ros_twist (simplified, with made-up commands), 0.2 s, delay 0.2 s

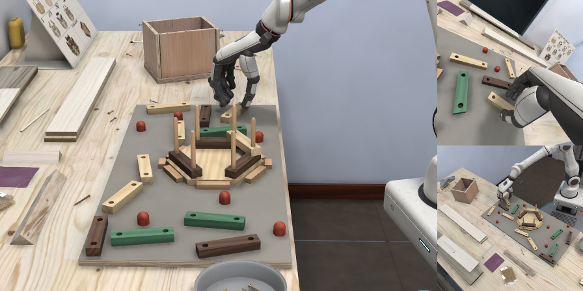R 445 -481 58, 0 0 -100, 81 -59 0, 39, tips 21 37 177, 30 96 179, 6 97 178, -18 97 173, -39 100 155. Base. Camera 829 1246 736, -18 -89 -42, -98 20 -1

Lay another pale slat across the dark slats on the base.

twist: {linear: {x: 0.002, y: 0.002, z: -0.041}, angular: {x: 0.00, y: 0.00, z: 0.00}}
gripper: {position: 0.020}
thumb: {thumb_x: 0.001, thumb_y: 0.017, thumb_z: 0.000}
index: {index_x: 0.000, index_y: -0.016, index_z: 0.000}
middle: {middle_x: 0.000, middle_y: 0.000, middle_z: 0.000}
ring: {ring_x: 0.000, ring_y: -0.019, ring_z: 0.000}
little: {little_x: -0.001, little_y: 0.001, little_z: 0.000}
cmd_vel: {linear: {x: 0.000, y: 0.000}, angular: {z: 0.00}}
